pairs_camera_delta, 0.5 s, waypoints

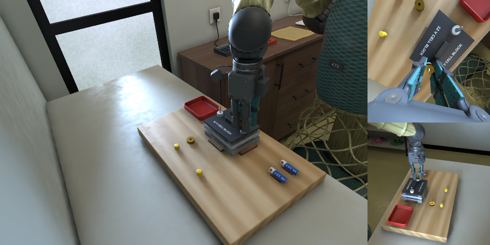R 158 -4 614, 11 79 60, 65 -51 57, 20. Camera 504, -11 -80 -60

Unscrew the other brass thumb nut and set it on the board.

position x=+0 y=-1 z=+0 rotation rx=-7.2 ry=-51.2 rz=-38.5 grip=-20
